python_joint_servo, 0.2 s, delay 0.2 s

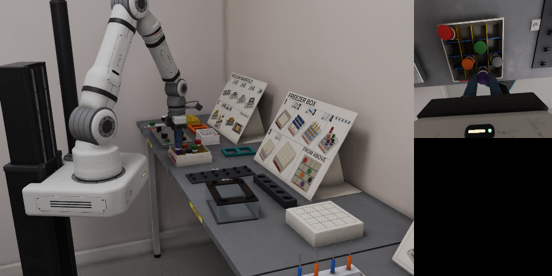R joints -63 24 126 1 30 38, 246 368 924, -1 0 -100, 42 -91 0, 24. Torso joints 530. Base. Camera 554 -1178 1410, -12 95 -28, 99 12 -3
arm.servo_j([-1.101, 0.420, 2.203, 0.009, 0.525, 0.665])
arm.gripper.move(0.024)
torso.move(0.530)
base.move(0.000, 0.000, 0.000)

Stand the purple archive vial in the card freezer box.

arm.servo_j([-1.101, 0.443, 2.207, 0.009, 0.499, 0.665])
arm.gripper.move(0.019)
